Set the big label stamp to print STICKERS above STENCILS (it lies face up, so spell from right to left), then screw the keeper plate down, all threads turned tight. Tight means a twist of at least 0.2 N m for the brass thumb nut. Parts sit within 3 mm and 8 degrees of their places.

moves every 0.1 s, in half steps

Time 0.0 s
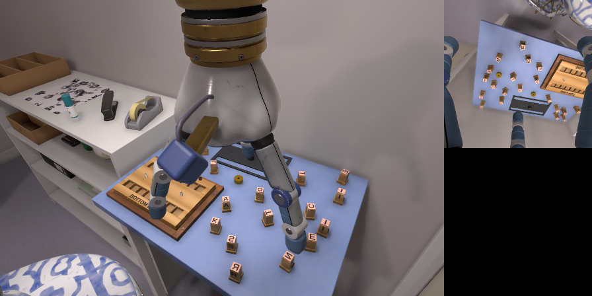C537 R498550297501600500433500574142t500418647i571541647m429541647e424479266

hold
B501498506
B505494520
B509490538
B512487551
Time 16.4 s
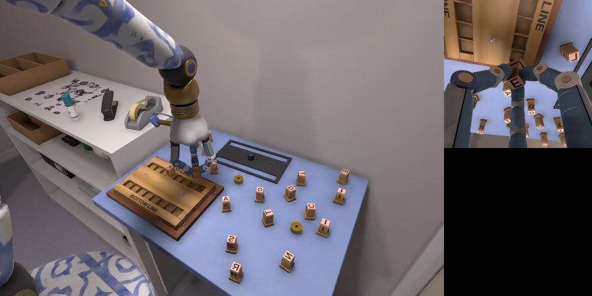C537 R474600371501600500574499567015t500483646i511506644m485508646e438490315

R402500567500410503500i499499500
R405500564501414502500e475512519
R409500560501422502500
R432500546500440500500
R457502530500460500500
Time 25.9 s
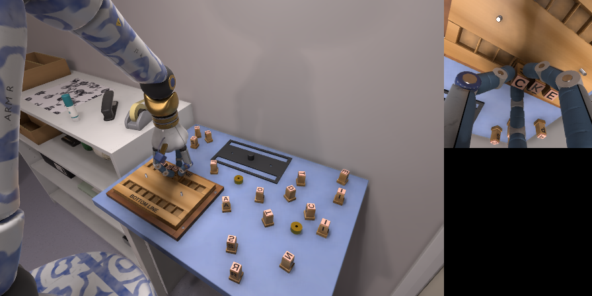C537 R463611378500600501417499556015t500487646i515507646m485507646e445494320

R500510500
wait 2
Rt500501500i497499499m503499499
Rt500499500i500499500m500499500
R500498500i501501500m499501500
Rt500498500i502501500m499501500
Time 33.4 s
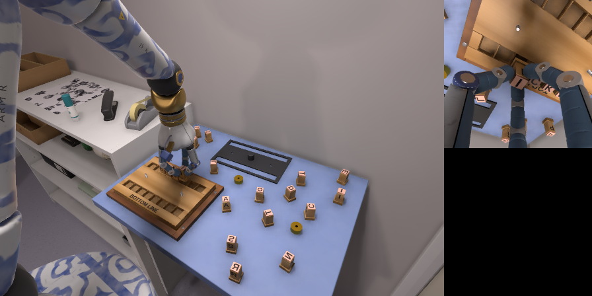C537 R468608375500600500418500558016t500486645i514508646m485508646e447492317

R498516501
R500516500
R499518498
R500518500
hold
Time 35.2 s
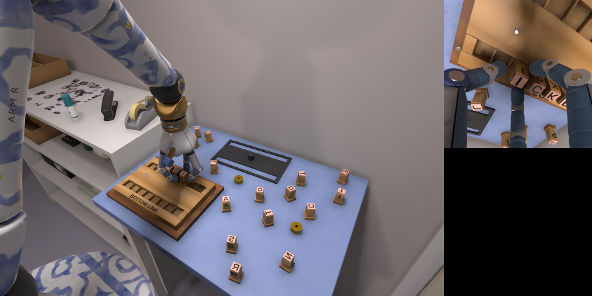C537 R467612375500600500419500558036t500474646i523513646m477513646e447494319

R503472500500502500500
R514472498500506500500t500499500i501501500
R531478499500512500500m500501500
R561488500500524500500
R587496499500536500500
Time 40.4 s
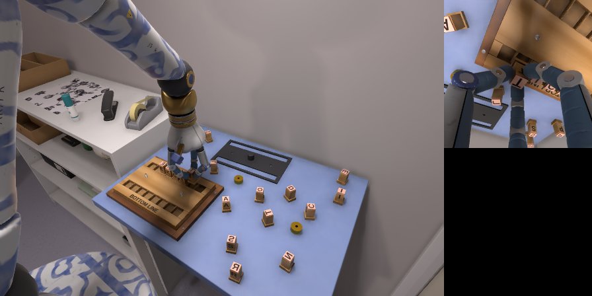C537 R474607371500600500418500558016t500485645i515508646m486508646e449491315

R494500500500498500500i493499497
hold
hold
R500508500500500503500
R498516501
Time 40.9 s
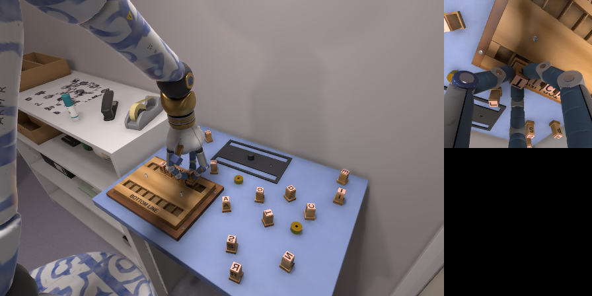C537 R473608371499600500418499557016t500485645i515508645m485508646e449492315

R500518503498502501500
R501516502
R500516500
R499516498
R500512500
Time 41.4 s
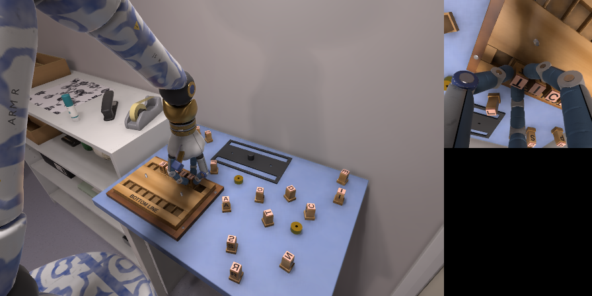C537 R473612371499600499419500558016t500485645i515508645m485508646e450494318

hold
hold
R500500500i495499498m505499498
R500498500t500501500i498500500m502500500
Rt500499500i501500500m499500500
Rt500498500i501501500m499501500
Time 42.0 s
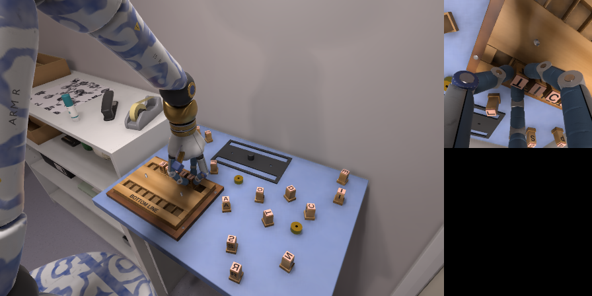C537 R473613371499600500419500558017t500485645i516508646m485508646e450494318

Rt500498500i501501500m499501500
Rt500497500i502501500m498501500
R500496500t500493500i505503500m495503500
R500490500t500489501i508505500m492505500
R502482499i506504501
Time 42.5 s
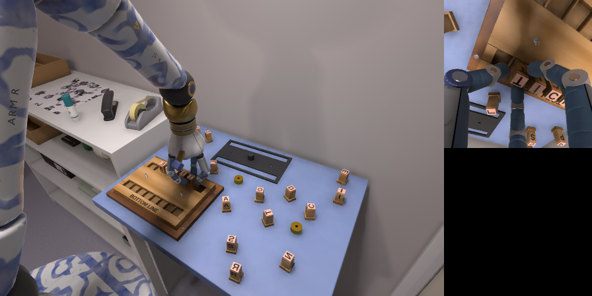C537 R473612372499600500419500558030t500477646i521511646m480511646e450494317

R506474495500502500500t500494501m495504501
R521472487500508500500
R540476476500516500500i501501500
R562488462500528500500
R580496452500536500500
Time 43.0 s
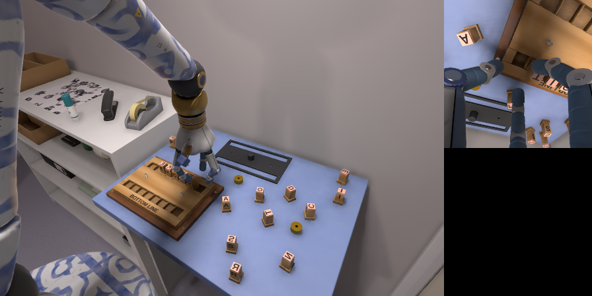C537 R481606366499600500426499568041t500471647i525514647m475514647e451491312

R590500445500540500500
R593502443499540498500
R595506441499542498500
R595512444499542498500e532512504
R587518448500538497500
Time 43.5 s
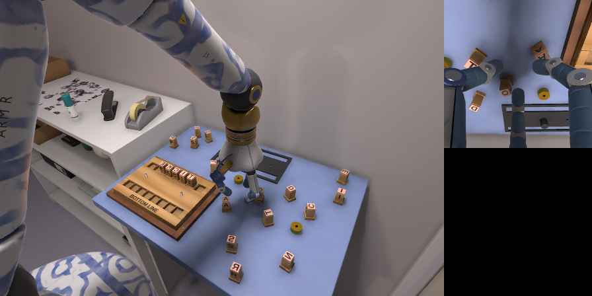C537 R504607352499600500454500589041t500471647i525514647m475514647e460492310

R574520454500532497500
R555516466499524498500
R533510480500514500500
R513504491500506500500
R505500496
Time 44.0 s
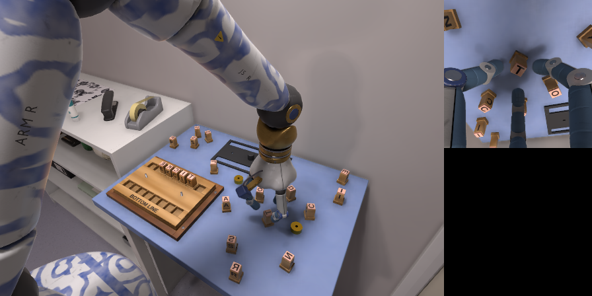C537 R520611343499600500476500597041t500471647i525514647m475515647e467496311

hold
hold
R497510500t500506500i495497500m505497500
R496518498t500511500i490495500m510494500
R497524497t500512500i490494500m511493500
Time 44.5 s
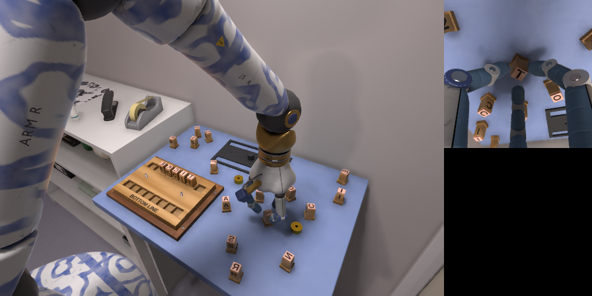C537 R519614343500600500476500597027t500479647i519511647m481511647e468496312

R499526498t500506500i495497500m505497500
R500520500t500504498i494497497m506496497
R501512502t500505498i493496497m508496496
R500506500t500505498i493496497
hold
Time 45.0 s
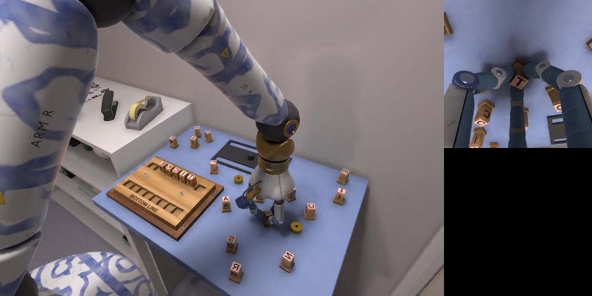C537 R519617343500600500476500597015t500486645i515507646m486507646e470498313

Ri493498497
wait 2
R500500500
R500496500
R500488500502502499500
R496474501502508499500
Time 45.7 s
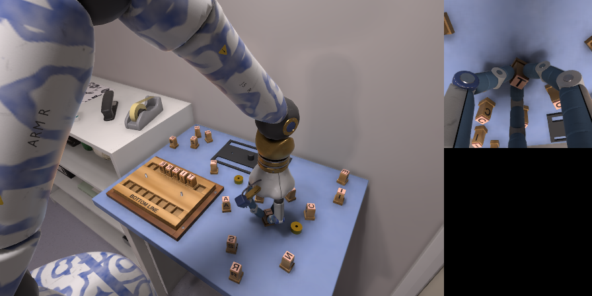C537 R519616343500600501477499597015t500486645i515507646m485507646e469497313

R484462503500518500500i492499497m507498497
R461442507499542498500t500502499
R441426509499568498500
R424440513500586500500
R415466515500600503500
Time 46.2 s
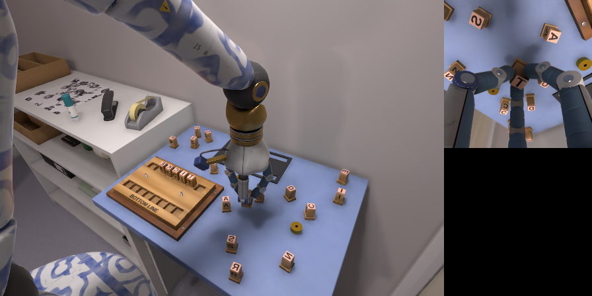C537 R507602345501600501524499597015t500486645i515508646m485507646e454489307

R411486516500604503500
R410496515500606500500
R411500514500606500500
R411502516500606500500e448492492
R410506515500606500500e451494495
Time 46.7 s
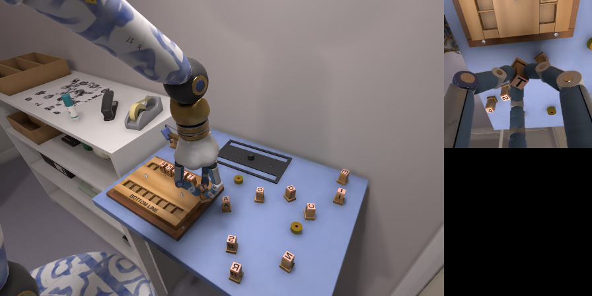C537 R483600349501600500594499533015t500486645i515508646m485507646e440485304

R411512514501604502500m508499497e458496497
R417520514501600502500
R422528514500592500500
R443526510500570500500
R464516505501544502500
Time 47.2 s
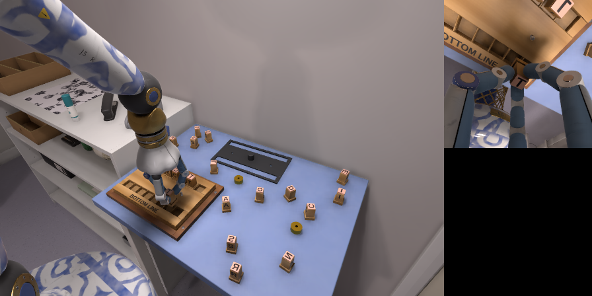C537 R460606353501600500585499447015t500486645i515508646m486507646e429486306

R483506502501522502500
hold
hold
R503500500
hold
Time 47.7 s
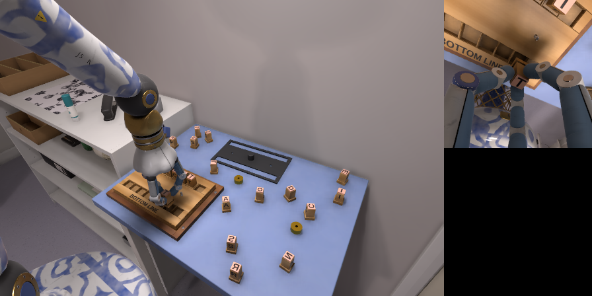C537 R459607353500600500582500442015t500486645i515508646m486507646e428486306

R500508503500496500500
R500516503500494500500
R500518503
R500516500
R500516500
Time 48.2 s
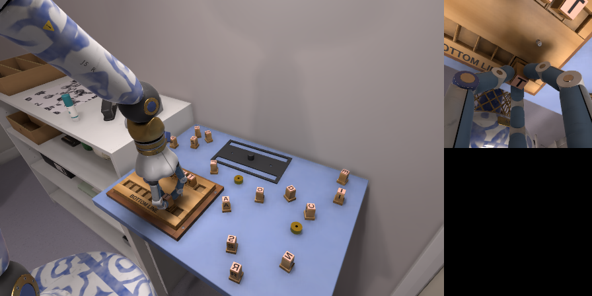C537 R459611353500600500583500445015t500486645i515508646m486507646e428487309

R500518500
hold
hold
Rt500501500
hold
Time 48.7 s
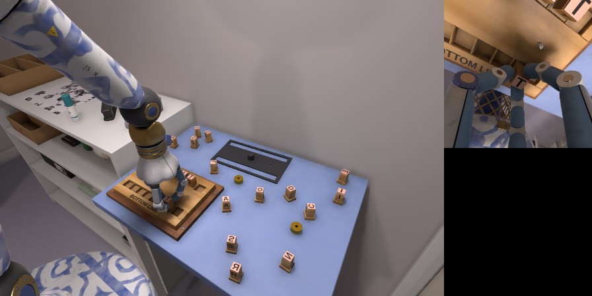C537 R459613353500600500583500445015t500486645i515508646m486507646e428488311

Ri494499498m506499498
Ri498500499m502500499
Rt500500499i501500500m499500500
Rt500499500i501501500m499501500
Rt500497500i501501500m499501500
R500498500t500497500i502501500m498501500
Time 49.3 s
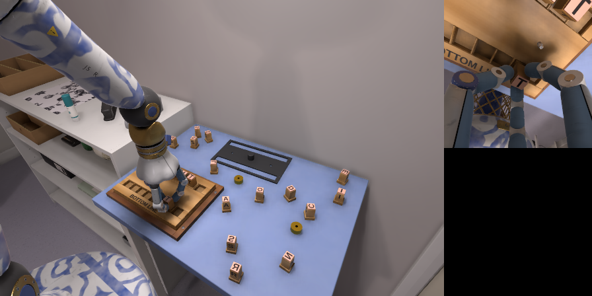C537 R459613353500600500583500445018t500485645i517509646m484508646e428488311

Rt500493500i505503500m495503500
R500496500t500489501i508505500m492506500
R500490500t500490501
R500480500t500493501m495504500
R503470497
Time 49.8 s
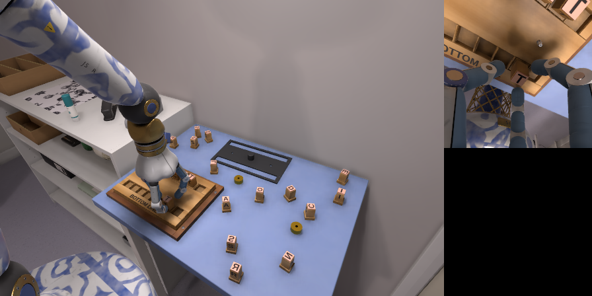C537 R459611353500600500583500445039t500473646i524513646m476514646e428487309

R515472490500496500500
R531480478499492498500
R558488460499486498500
R580496446500480500500
R594504434498478501500
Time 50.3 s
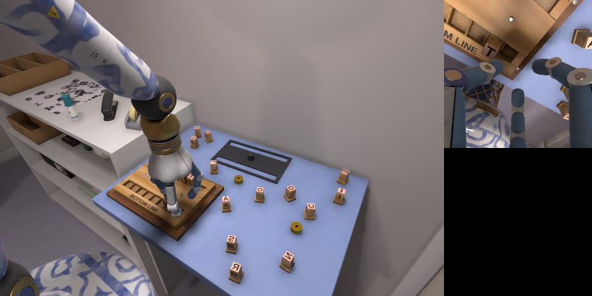C537 R471606345501600500589500454041t500471646i525514646m475514646e434484303

R597510434498476501500
R595518436500476500500
R586522441499480498500
R564520455499486498500
R537512473499490498500
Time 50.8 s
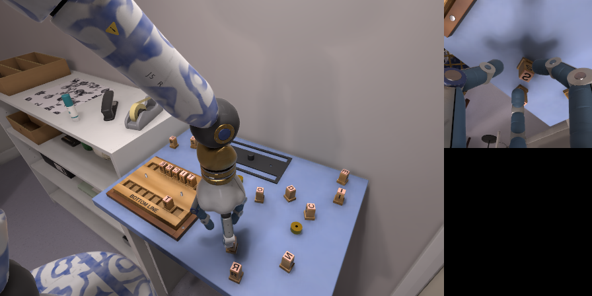C537 R495610329500600500596501471041t500471646i525514646m475514646e447486306

R518506487
hold
hold
R500500500500500500500
hold
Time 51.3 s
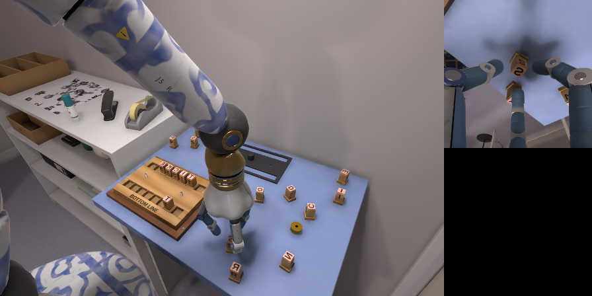C537 R497611327500600500596500473041t500471646i525514646m475514646e448487306

hold
R500508500t500503500i498500500m502499500
R499518498t500508500i493497500m507496500
R500524500t500512500i490495500m510495500
R500524500t500512500i490494500m510494500e507512520
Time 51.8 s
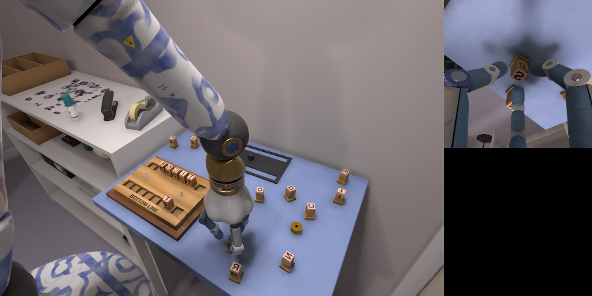C537 R497615327500600500596500473029t500479647i520512646m480511646e450488309

R500520500t500501500i499499500m501499500
R500514500t500504498i494496497m506496497
Rt500504498i493496497m507496497
hold
Rm506498498
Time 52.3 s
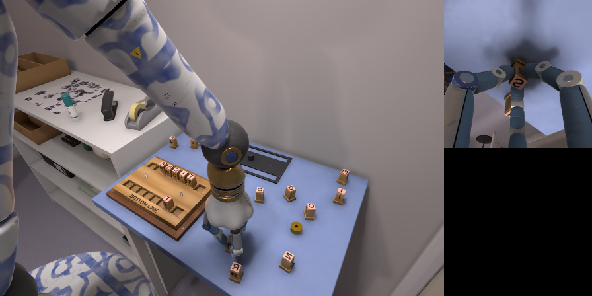C537 R497618327500600500596500473016t500485646i515507646m485507646e451490311

hold
Ri494498497
hold
R500494500
R500486500
R497476503500494500500
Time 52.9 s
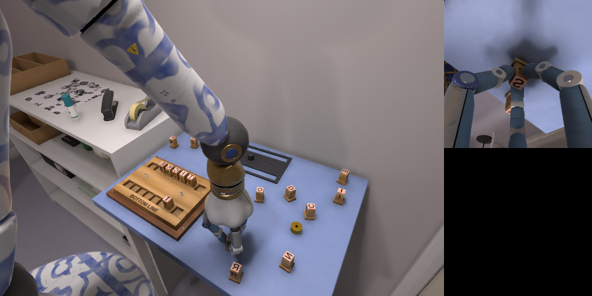C537 R497616327500600500597500474016t500485646i515507646m485507646e450489310

R494464505500482500500i494499498
R484442512500458500500
R473428518500432500500
R466442522500414500500
R463466524498402501500
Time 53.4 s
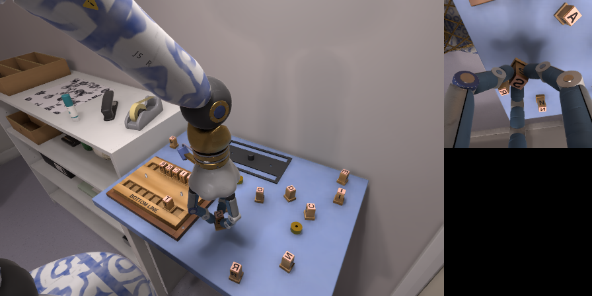C537 R490601332501600501595499530016t500485646i515508646m485507646e444483297

R461486528498396501500
R460496527498396501500
R460500527500396503500m507499497
R460502527500396503500
R460500527501396502500
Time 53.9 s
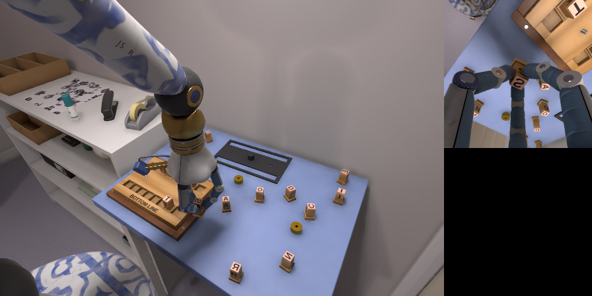C537 R481600338500600500536500593016t500486646i515508646m485508646e442482294

R460500527500396500500m506498497
R460506527500398500500
R463512527501398502500
R463522524500402503500
R466530522500410500500
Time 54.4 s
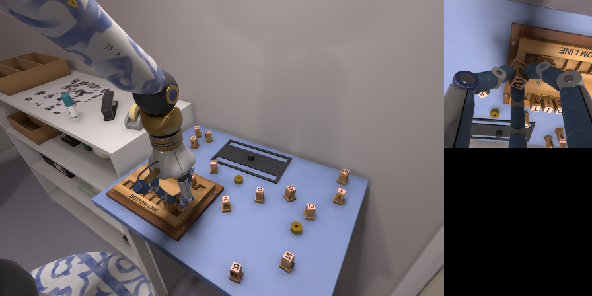C537 R470603346500600500444500583016t500486646i515508646m485508646e442483296

R475526519501432502500e497508527
R485516510501458502500i493498497
R493506504500480500500
hold
hold
hold
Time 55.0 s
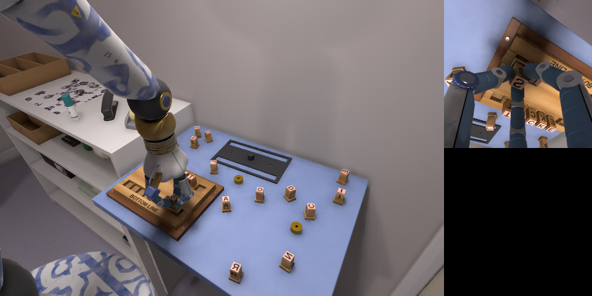C537 R466607349500600500418500557016t500486646i515508646m485508646e441484300

R498508501501500502500
R497516503500498503500
R500518503
R501516502m507499498
R500518500i493499497
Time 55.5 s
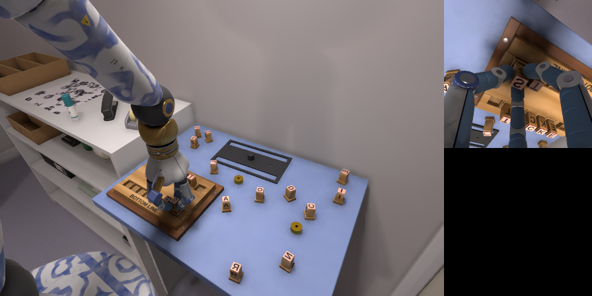C537 R466611349499600500418499557016t500486646i515508646m485508646e442485304

R500518500
Rm507498497
R499502498
Rt500501499i493498497
R500500500
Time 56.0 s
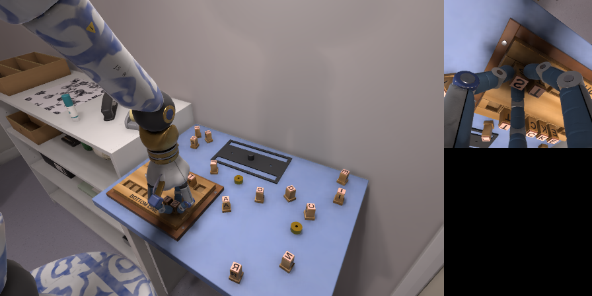C537 R465613349499600500418499557016t500486645i515508646m485508646e443486306

Ri495499498m505499498
Rt500501500i498500499m502500499
R500498500t500500501i501500500m499500500
Rt500499500i501501500m499501500
Rt500498500i502501500m499501500
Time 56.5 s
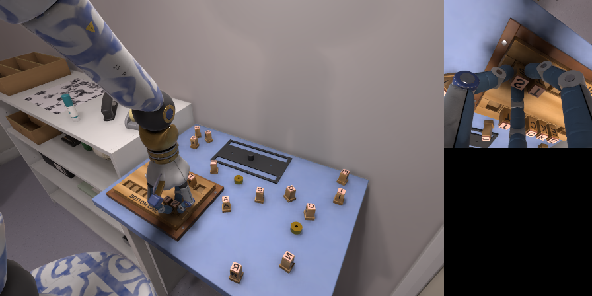C537 R465613349499600500418499557019t500485646i516509646m483509646e443486305

Rt500497500m498501500
Rt500492500i505503500m495503500
R500496500t500488500i508505500m492505500
R500490500t500490501i507504501
R502480499t500494501
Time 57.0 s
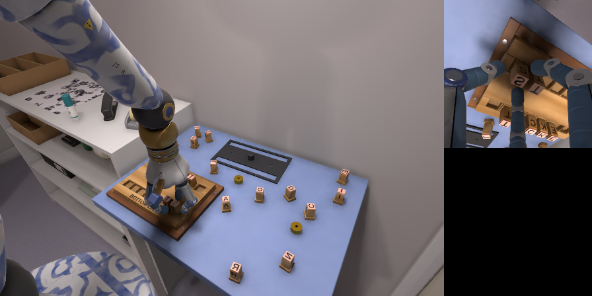C537 R465611349499600500418499557038t500473646i524513646m476513646e443486305

R506472492500504500500
R522472476500518500500t500499500i501501500
R537478457500532500500
R556488436500546500500
R569496418499556498500
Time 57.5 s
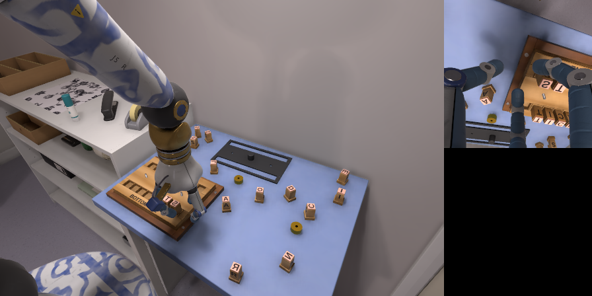C537 R473606340499600501432499574041t500471646i525514647m475514646e443482296

R577504412499562498500
R580510409499564498500
R576518413499562498500
R568522422497556497500
R551520443496540498500
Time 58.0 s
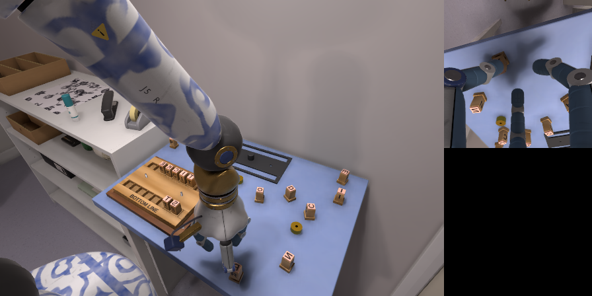C537 R495610315500600501486499599041t500471646i525515647m475514646e450483292

R532514464499526498500
R515506484499512498500
R503502495
hold
R500500500
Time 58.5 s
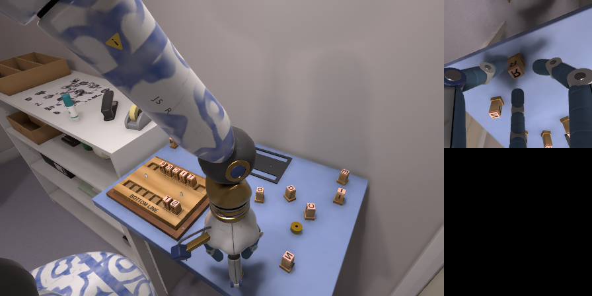C537 R498611312500600500494500600041t500471646i525515647m475514646e452484294

R502502499t500502500i498499500m502499500
R503508500t500508500i493496500m506497500
R503516503t500511500i490494500m510495500
R503524503t500512500i490494500m510495500
R501526502t500501500i498499499m502499500
